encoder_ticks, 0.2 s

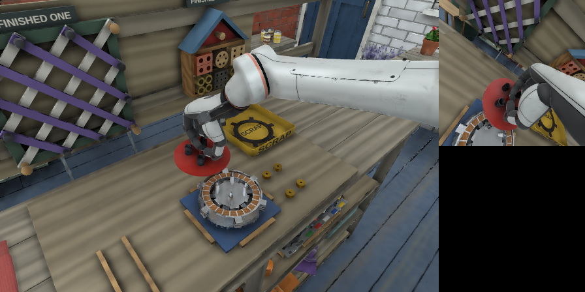R joints -5 5 99 -16 45 -5, 675 71 159, 1 0 -100, 100 2 1, 7, tips 24 45 154, 26 82 157, 9 64 89, -15 60 80, -31 59 73. Torso joints 403. Base. Camera 238 390 614, 59 -51 -63, -63 -77 3
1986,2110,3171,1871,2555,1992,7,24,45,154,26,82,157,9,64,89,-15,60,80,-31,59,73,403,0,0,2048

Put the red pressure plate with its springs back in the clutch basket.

1991,2042,3246,1871,2556,1991,0,25,55,150,28,71,152,9,63,90,-15,61,79,-30,59,73,403,0,0,2048
